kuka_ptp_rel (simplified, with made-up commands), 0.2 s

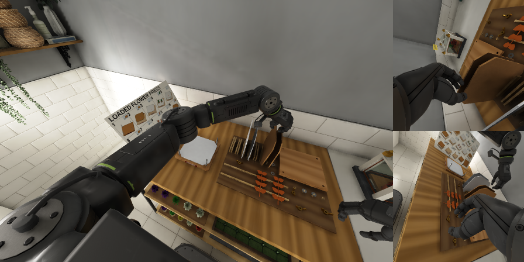R joints 117 95 -120 127 104 -56 -31, 382 -300 985, 0 0 -100, 54 84 0, 30, tips 13 18 105, 19 61 105, 5 60 106, -9 34 55, -18 33 50. L joints 81 6 -73 59 78 -53 -49, 659 -93 1022, 49 1 -87, -1 100 0, 16, tips 13 -25 105, 20 -54 105, 6 -54 105, -9 -34 55, -18 -33 51. Torso joints 725. Base. Head 26 43. Camera 128 34 1400, 66 32 -68, 44 -90 0

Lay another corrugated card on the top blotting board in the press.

R: GRIP(30.1)
L: PTP_REL {A1 0.47, A2 -1.81, A3 -1.54, A4 -1.12, A5 -1.76, A6 -0.60, A7 1.00}
L: GRIP(16.5)
